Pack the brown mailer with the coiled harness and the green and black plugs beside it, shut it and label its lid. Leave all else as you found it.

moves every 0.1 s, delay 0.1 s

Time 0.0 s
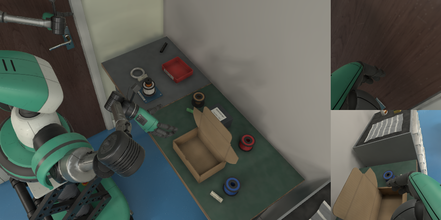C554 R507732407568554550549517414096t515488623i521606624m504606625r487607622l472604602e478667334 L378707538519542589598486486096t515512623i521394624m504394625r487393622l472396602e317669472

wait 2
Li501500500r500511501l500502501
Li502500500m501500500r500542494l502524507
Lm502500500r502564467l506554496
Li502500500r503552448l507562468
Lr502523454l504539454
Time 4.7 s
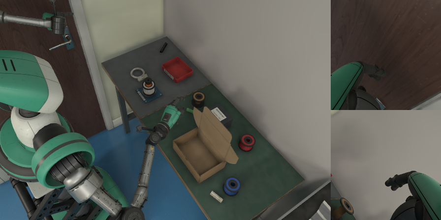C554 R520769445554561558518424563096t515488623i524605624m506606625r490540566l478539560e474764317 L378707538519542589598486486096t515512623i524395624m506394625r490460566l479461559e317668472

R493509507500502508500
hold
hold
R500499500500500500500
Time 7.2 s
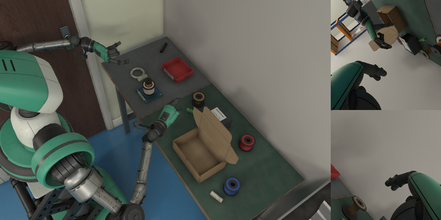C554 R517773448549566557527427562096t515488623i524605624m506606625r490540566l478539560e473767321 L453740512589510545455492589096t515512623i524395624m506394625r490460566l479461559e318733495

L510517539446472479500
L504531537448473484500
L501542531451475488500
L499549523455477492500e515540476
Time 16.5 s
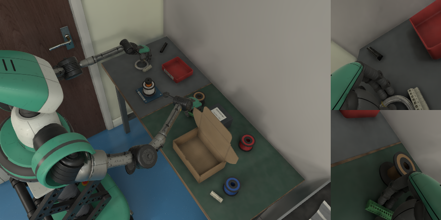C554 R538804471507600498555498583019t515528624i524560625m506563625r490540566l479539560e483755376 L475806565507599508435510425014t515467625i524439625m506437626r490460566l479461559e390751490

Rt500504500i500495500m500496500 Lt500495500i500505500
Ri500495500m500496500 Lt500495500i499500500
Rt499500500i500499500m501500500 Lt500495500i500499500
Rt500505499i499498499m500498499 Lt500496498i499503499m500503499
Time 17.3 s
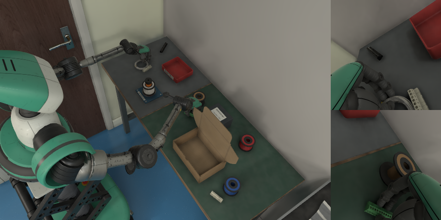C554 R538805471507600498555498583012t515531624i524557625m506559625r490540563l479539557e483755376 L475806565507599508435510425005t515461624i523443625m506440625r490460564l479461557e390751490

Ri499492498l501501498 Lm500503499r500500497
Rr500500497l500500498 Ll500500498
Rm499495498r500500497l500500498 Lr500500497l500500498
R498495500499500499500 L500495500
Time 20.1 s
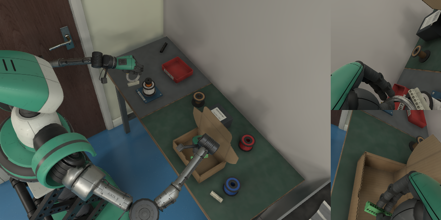C554 R542777392506598483486518597005t515535624i524553625m506556624r490542556l478541551e489735315 L470765500543584532410543507004t515462624i523444625m506441624r490458556l478458551e345754497

R505500495
R501500499499500500500 L500499499
hold
hold
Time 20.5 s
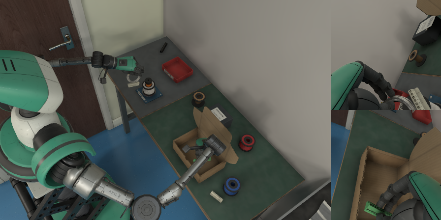C554 R544778391503598480484521597005t515535624i524553625m506556624r490542556l478541551e491736319 L471765498544585531410543510004t515462624i523444625m506441624r490458556l478458551e346754497

R506505503
R512513506 Lm500501500r500499499
R513522506
R510529504
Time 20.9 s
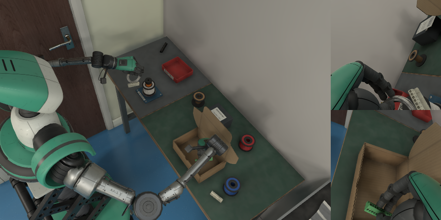C554 R547782392503598480484521597005t515535624i524553625m506556624r490542556l478541551e492737322 L471765498544585531410543510005t515462624i523444625m506440625r490458556l478458551e346754497

R505532502
R501532500500499499500e499507503
R499526499
R499520500
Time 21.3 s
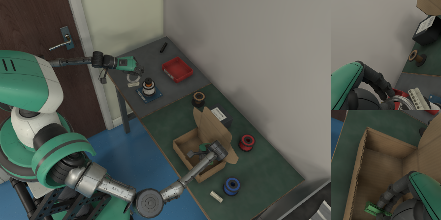C554 R549795393503598479484521596005t515535624i524553625m506556624r490542556l478541551e492741326 L471765498544585530410543510005t515462624i523444625m506440625r490457556l478458551e346754497

R499517500
R500514500
R500508499
hold
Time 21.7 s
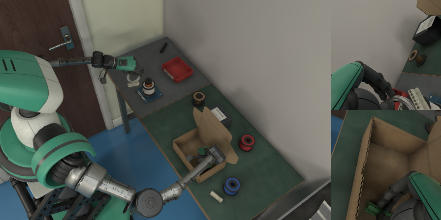C554 R549802393504598480484521597005t515535624i524553625m506556624r490542556l478541551e491744327 L471765498544585530410543510005t515462624i523444625m506440625r490457556l478458551e346754497

hold
hold
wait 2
R500499500t501506498i499497499m500498499
R500498500t500499500i500499500m500499500
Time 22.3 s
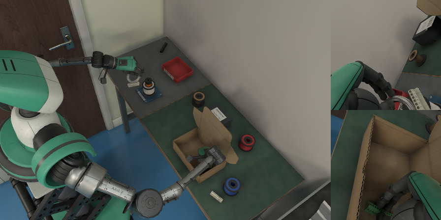C554 R549802393504598480484521597005t515535624i524553625m506556624r490542556l478541551e491744326 L471765498544585530410543510005t515462624i523444625m506440625r490457556l478458551e346754497

Ri500501500m500501500
Rt500499500i500502500m500502500
Rt500498500i500503500m500503500
Rt500497500i500503500m500503500
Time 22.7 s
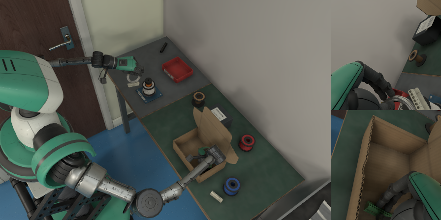C554 R549802393504598480484521597009t515533624i524555625m506558624r490542556l478541551e491744326 L471765498544585530410543510005t515462624i523444625m506440625r490457556l478458551e346754497

Rt500492500i500512500m500509500r500500503l500499502
Rt500494500r500499504l501498505
Rm500506501r501497504l500499504
Rm500503501r500499505
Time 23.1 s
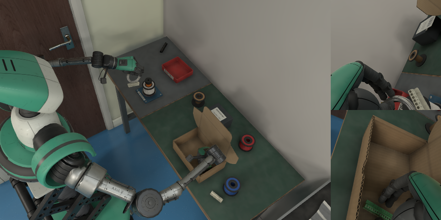C554 R549802393504598480484521597025t515526624i524566625m506566624r490542559l478540554e491744326 L471765498544585530410543510005t515462624i523444625m506440625r490457556l478458551e346754497

R499498500l500500502 L500499499
R499492501r500500504 L501501496
R499484502r500500502 L502503492
R499474503r500500502l501500502 L502504489
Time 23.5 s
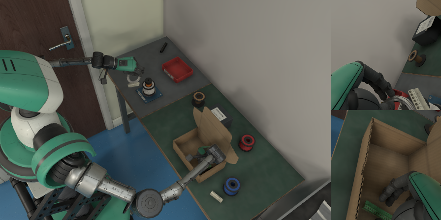C554 R549799393504598480484521596027t515525624i524567625m506568625r490540564l478540557e491743326 L471765497544585530410543510005t515462624i523444625m506440625r490457556l478458551e347754497

R499467503r500500502 L503505488
R497460504501500500500 L504506486
R494458502502501499500l500500501 L504508483
R483466495507502496500l500499501 L504508482
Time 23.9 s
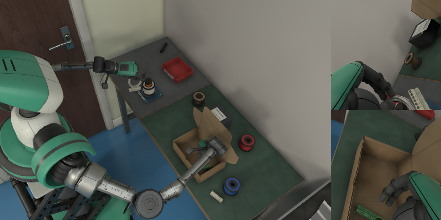C554 R548785395504598481484520597027t515525624i524567625m506568625r490540566l479540559e492740325 L473768492544585531410543510005t515462624i523444625m506440625r490457556l478458551e349757495

R473479489512502492500 L505508482501500499500
R474489489515502491500 L505507482
R485493493516502491500 L504508482
R504496500515502492500 L504507486
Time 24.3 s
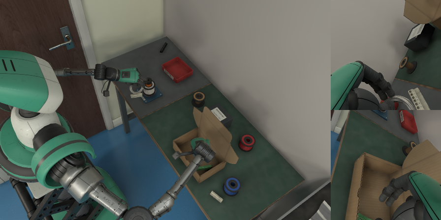C554 R539777391515599497488504599027t515525624i524568625m506568625r490540566l478539560e485732308 L475772484544584531411543511005t515462624i523444625m506440625r490457556l478458551e352762492

R520497506514502493500 L504506489
R524498508511502495500 L503505491
R519499506508501497500 L502504492
R510499503
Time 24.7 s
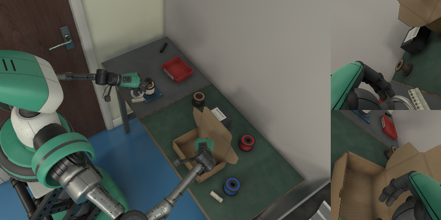C554 R546775395523596515491487599027t515525624i524568625m506568625r490540566l478539560e482729303 L477775480544584531410543510005t515462624i523444625m506440625r490457556l478458551e354765490

R503499500501500499500 L500499498
hold
hold
L500500500 B500500499
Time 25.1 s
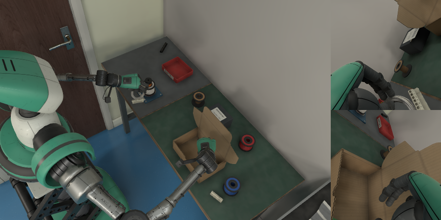C554 R548775395524596517491485598027t515525624i524568625m506568625r490540566l478539560e483731304 L477775479544584531411543510005t515462624i523444625m506440625r490457556l478458551e355766489

B502502493
B505506482
B508511468
B511515456
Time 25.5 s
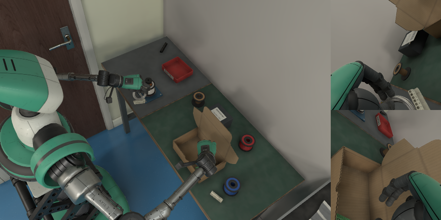C554 R548775391525596516494485599027t515525624i524568625m506568625r490540566l478539560e481731303 L480775477545584530411543514005t515462624i523444625m506440625r490457556l478458551e357766491

B514519445
B517521436
B519523429
B520524425
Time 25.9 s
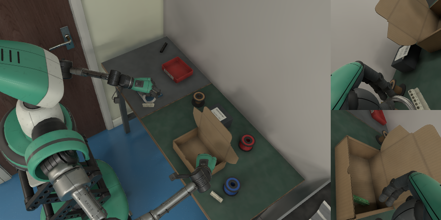C554 R547775373527596512511485598027t515525624i524568625m506568625r490540566l478539560e467731298 L495775470550584522415543529005t515462624i523444625m506440625r490457556l478458551e374766503

B521525423
B521525424
B520524427
B517522432
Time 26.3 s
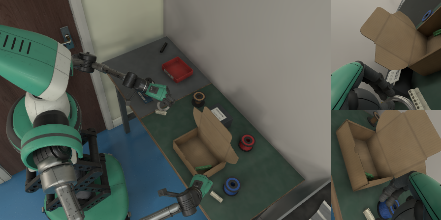C554 R541775351529596505533485593027t515525624i524568625m506568625r490540566l478539560e446731295 L512775457553584510423543547005t515462624i523444625m506440625r490457556l478458551e401766516

B515519440
B513516450
B510513462
B506509475
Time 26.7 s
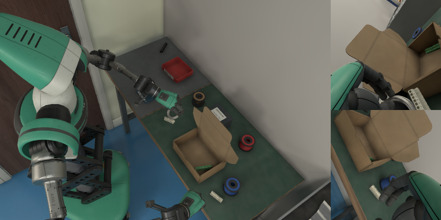C554 R533775335529596500548485586027t515525624i524568625m506568625r490540566l478539560e429731296 L522775444554584501432543559005t515462624i523444625m506440625r490457556l478458551e425766521

B503504488
hold
hold
hold
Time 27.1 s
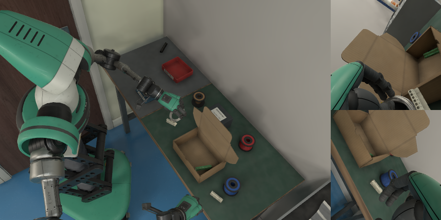C554 R532775332529596499551485585027t515525624i524568625m506568625r490540566l478539560e425731297 L524775441554584499434543561005t515462624i523444625m506440625r490457556l478458551e431766522

hold
hold
L504497493501502502500
L508493485501504503500
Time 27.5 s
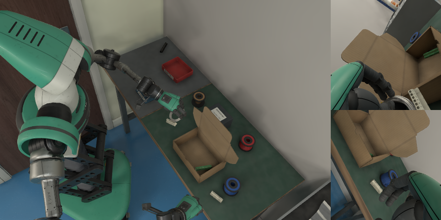C554 R532775332529596499551485585027t515525624i524568625m506568625r490540566l478539560e425731297 L524775441554584499434543562005t515462624i523444625m506440625r490457556l478458551e431766522

L514490475502506505500
L518489469503507507500
L521491463504509510500
L522496461505510512500
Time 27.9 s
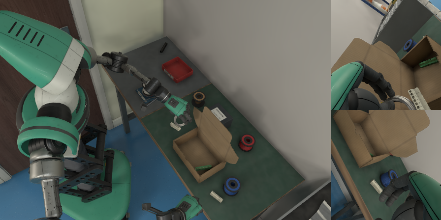C554 R532775332529596499551485585027t515525624i524568625m506568625r490540566l478539560e425731297 L530771430546589497436535569005t515462624i523444625m506440625r490457556l478458551e442764515

L522504462505509513500
L520511465505508514500
L517514469505507513500
L515513474505507512500
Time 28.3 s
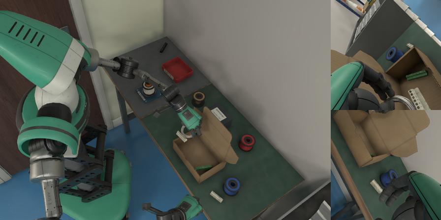C554 R532775332529596499551485585027t515525624i524568625m506568625r490540566l478539560e425731297 L539774415527596499441517579005t515462624i523444625m506440625r490457556l478458551e458756498

L511511480504505509500
L507508487502503506500
L503504494
L501501498
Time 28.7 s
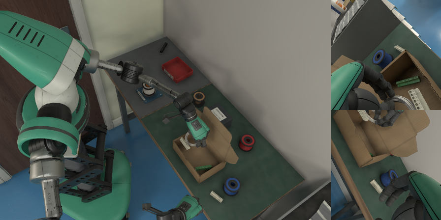C554 R532775332529596499551485585027t515525624i524568625m506568625r490540566l478539560e425731297 L543779407515599503445506583005t515462624i523444625m506440625r490457556l478458551e465751485

L500499500500500500500
hold
hold
L504508503502500502500
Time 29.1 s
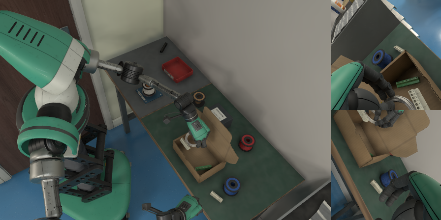C554 R532775332529596499551485585027t515525624i524568625m506568625r490540566l478539560e425731297 L543779407515599503445506583005t515462624i523444625m506440625r490457556l478458551e465750484

L507517506503500504500
L506525505502501505500
L503530503501501503500
L501532502501500501500t503488496i499507497m499503499
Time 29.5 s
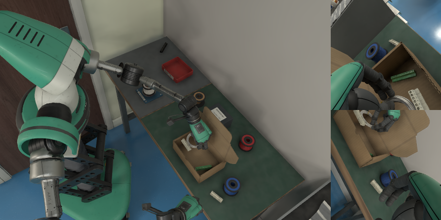C554 R532775332529596499551485585027t515525624i524568625m506568625r490540566l478539560e425731297 L545787409509599505445501584005t515462624i523444625m506440625r490457556l478458551e465750481

L500530501
L499525500
L499519500
L499515500m500501500
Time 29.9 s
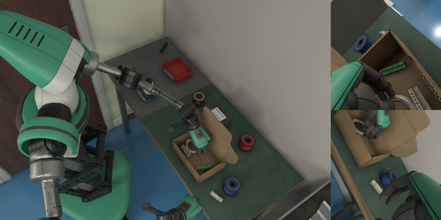C554 R532775332529596499551485585027t515525624i524568625m506568625r490540566l478539560e425731297 L545799409509599506445500584004t515462624i524444625m505441625r490457556l478458551e463754479

L499513500
L500507500
L500502500
hold
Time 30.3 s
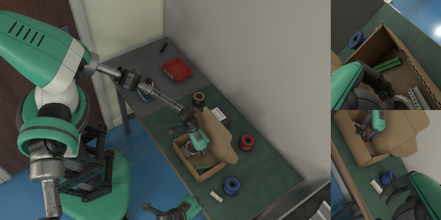C554 R532775332529596499551485585027t515525624i524568625m506568625r490540566l478539560e425731297 L545804409509599506445500584005t515462624i524443625m505440625r490457556l478458551e462756478

hold
Lt501494498i499504499m500501500
Lt501500500i500501500m500501500
Lt500501500i500499500m500499500
Lt500501500i500498500m500498500
Lt500502500i500497500m500497500
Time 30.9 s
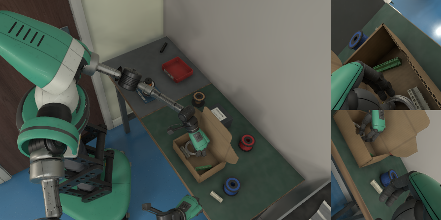C554 R532775332529596499551485585027t515525624i524568625m506568625r490540566l478539560e425731297 L545804409509599506445500584007t515464624i524442625m505440625r490457556l478458551e462755478

Lt500504500i500496500m500496500r500500501l500500501
Lt500510500i500491500m500491500r500501504l501502503
Lt500509500m501494500l501503504
Lm501497500r500502506l500501504
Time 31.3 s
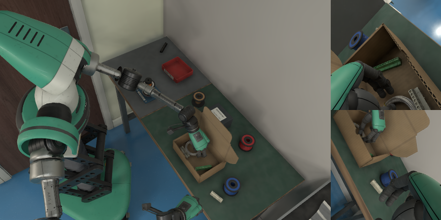C554 R532775332529596499551485585027t515525624i524568625m506568625r490540566l478539560e425731297 L545804409509599506445500584020t515469624i524436625m505433625r490458558l478459553e462755478

Lt500503500r500500504l500501502
Lr500500504l500500502
Lr500500502
Lr500500502l501500502
Lr500500502
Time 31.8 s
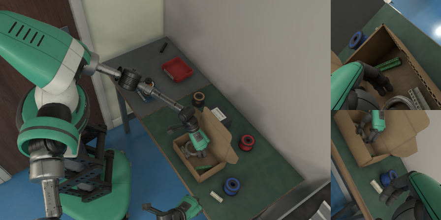C554 R532775332529596499551485585027t515525624i524568625m506568625r490540566l478539560e425731297 L545804409509599506445500584027t515474624i524432625m506432625r490459564l478460557e462755478

Ll500500502
Lr500501501l500500502
Lr500501501
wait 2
L500491500
L499482499
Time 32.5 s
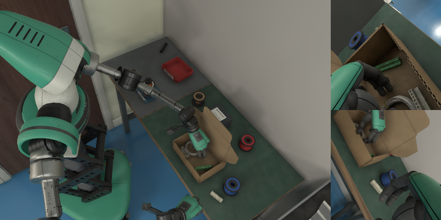C554 R532775332529596499551485585027t515525624i524568625m506568625r490540566l478539560e425731297 L545804409509599506445500584027t515474624i524432625m506432625r490460566l478461560e462755478

L499473499
L499468499
L499460499e508485506
L497454501
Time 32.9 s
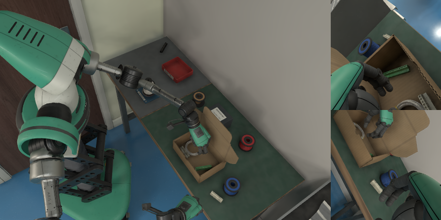C554 R532775332529596499551485585027t515525624i524568625m506568625r490540566l478539560e425731297 L545792409509599506445500584027t515474624i524432625m506432625r490460566l478461560e464753480

L490454511503499498500
L483458521505498495500
L478463530507496494500
L475467535507495494500
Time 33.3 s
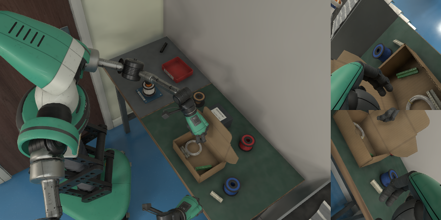C554 R532775332529596500551485585027t515525624i524568625m506568625r490540566l478539560e425731297 L540773414514598511443499582027t515474624i524432625m506432625r490460566l478461560e466748487

L476471539505494495500
L479474543503493497500
L484478547500490500500
L487483550496488503500
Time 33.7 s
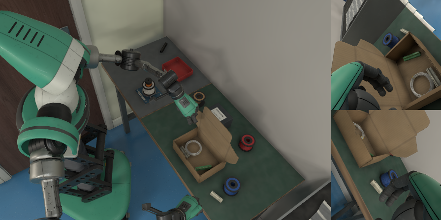C554 R532775332529596500551485585027t515525624i524568625m506568625r490540566l478539560e425731297 L530761431519596518436498576027t515474624i524432625m506432625r490460566l478461560e462747502

L490488553493486505500e479499538
L493490556491484506500
L494491557490484507500
L494492556490484507500
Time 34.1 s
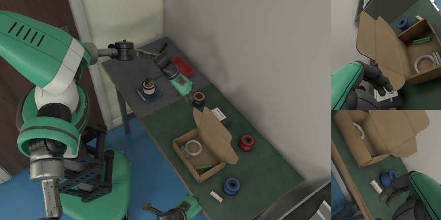C554 R532775332529596500551485585027t515525624i524568625m506568625r490540566l478539560e425731297 L525756454510599510421502561027t515474624i524432625m506432625r490460566l478461560e453747518

L494492555490484506500
L494492555489484506500
L494492555489484506500
L494492555490485506500
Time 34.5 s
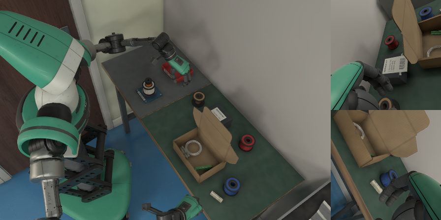C554 R532775332529596500551485585027t515525624i524568625m506568625r490540566l478539560e425731297 L522752477501600495409503541027t515474624i524432625m506432625r490460566l478461560e440746531

L493494555491486506500
L493497556493487505500
L492502555494489504500
L491505554496491503500
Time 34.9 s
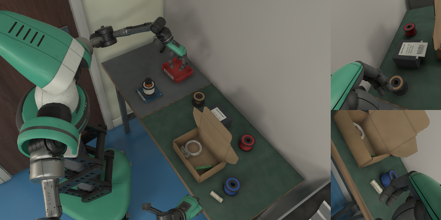C554 R532775332529596499551485585027t515525624i524568625m506568625r490540566l478539560e425731297 L518750500497598482402501521027t515474624i524432625m506432625r490460566l478461560e428743540

L491510553498493502500
L491513552500495501500
L490517551502498500500e472483511
L490520549504500499500
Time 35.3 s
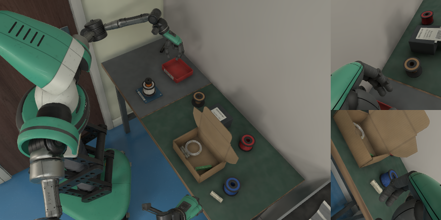C554 R532775332529596499551485585027t515525624i524568625m506568625r490540566l478539560e425731297 L514755522496598478401499512027t515474624i524432625m506432625r490460566l478461560e415737546

L489523547505501498500
L489526546506502498500
L490527546507503498500
L490527546507503498500
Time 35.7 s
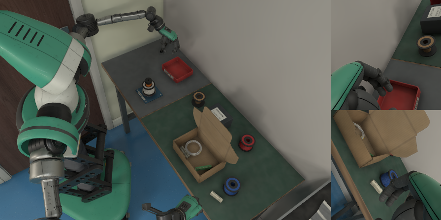C554 R531775332529596499551485585027t515525624i524568625m506568625r490540566l478539560e425731297 L510765542499599486401501515027t515474624i524432625m506432625r490460566l478461560e405732548

L489527545507503498500
L489526545507503498500
L490526545507504497500
L490527545507504497500
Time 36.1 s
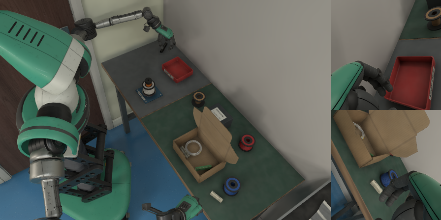C554 R532775332529596499551485585027t515525624i524568625m506568625r490540566l478539560e425731297 L505776562502600496402502519027t515474624i524432625m506432625r490460566l478461560e402737547

L490527545507503498500
L490526545507503498500
L490524543507503497500
L491522539507503497500
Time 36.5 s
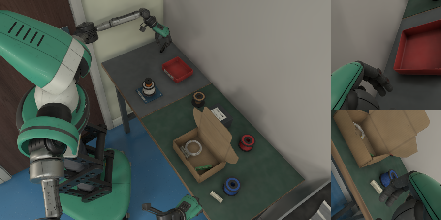C554 R532775332529596499551485585027t515525624i524568625m506568625r490540566l478539560e425731297 L500788581505600505403504524027t515474624i524432625m506432625r490460566l478461560e403742546

L493517530505502498500
L496512521504502499500
L498506511
hold
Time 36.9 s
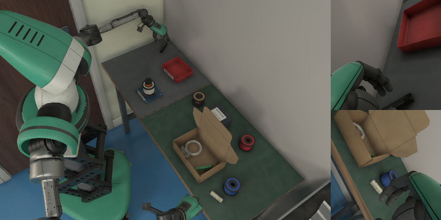C554 R532775332529596499551485585027t515525624i524568625m506568625r490540566l478539560e425731297 L498795593508599511404505528027t515474624i524432625m506432625r490460566l478461560e407744544

hold
hold
hold
L503506504498499503500t500503500i500497500m500498500
L505511507496499505500t500506500i500494500m500495500
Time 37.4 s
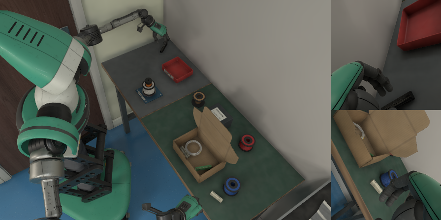C554 R532775332529596499551485585027t515525624i524568625m506568625r490540566l478539560e425731297 L498795594508599511404505528027t515474624i524432625m506432625r490460566l478461560e408745544

L506513506495499505500i500495500
L505514503
L502513501499500502500
L500513500
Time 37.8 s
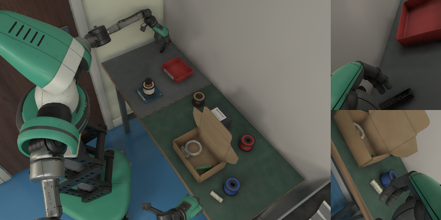C554 R532775332529596499551485585027t515525624i524568625m506568625r490540566l478539560e425731297 L500800596502600506403501526037t515479624i524427625m506427625r490460566l478461560e420744542

L500512500500500500500
L500511500
L500507500
hold
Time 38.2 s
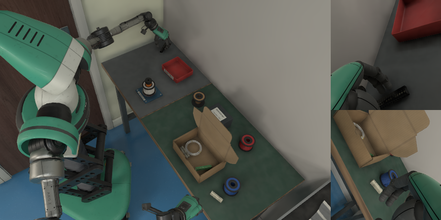C554 R532775332529596499551485585027t515525624i524568625m506568625r490540566l478539560e425731297 L499805596501600505404500526037t515480624i524427625m506427625r490460566l478461560e423745540

hold
hold
hold
L499502500
L499504500
